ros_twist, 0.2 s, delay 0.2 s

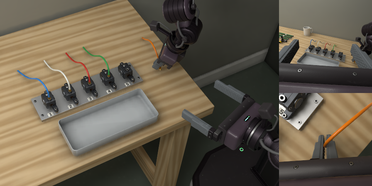R 343 -340 37, 23 -33 -91, -72 -69 7, 4. L 468 24 333, 31 -95 -7, -95 -31 -2, 110. Camera 922 453 1084, -35 -53 -78, -87 49 5

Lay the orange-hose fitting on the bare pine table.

right_twist: {linear: {x: 0.004, y: 0.000, z: -0.021}, angular: {x: -0.04, y: 0.05, z: 0.11}}
right_gripper: {position: 0.000}
left_twist: {linear: {x: 0.000, y: 0.000, z: 0.000}, angular: {x: 0.00, y: 0.00, z: 0.00}}
left_gripper: {position: 0.110}
